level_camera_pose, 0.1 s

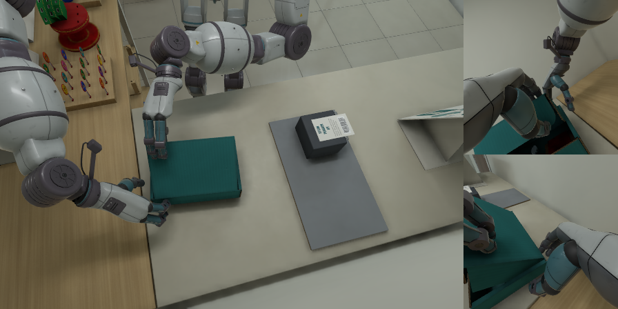R -189 741 201, 21 88 42, 75 14 -65, 71, tips 21 11 153, 31 100 155, 6 104 155. L -160 659 314, -1 82 -58, -1 58 82, 56, tips 21 -21 153, 30 -97 154, 6 -98 155. Base. Camera 1633, 4 92 40, 100 -4 0
R453685300521588542575514435071t500500500i500500500m500500500 L460665329499582442499558582056t500500500i500500500m500500500 B500500500

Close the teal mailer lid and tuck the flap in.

R453685300520588542575514435072i500503500m500499500 L462664327493580441496559581055t500501501i500502500m500502500
